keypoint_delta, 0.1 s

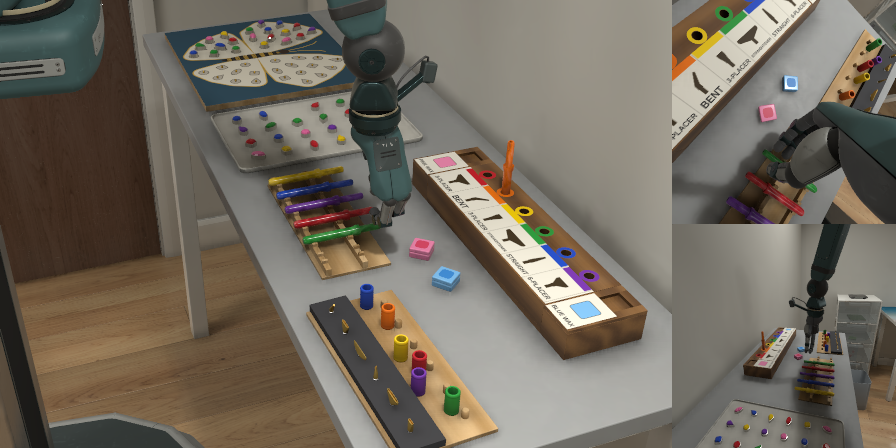R 56 674 1091, -14 81 57, 26 59 -77, 15, tips 15 32 124, 21 62 125, 4 62 125. Base. Camera 747, 0 55 84, 100 1 0

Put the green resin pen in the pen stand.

R500504500502503497499498504t500500500i500500500m500500500
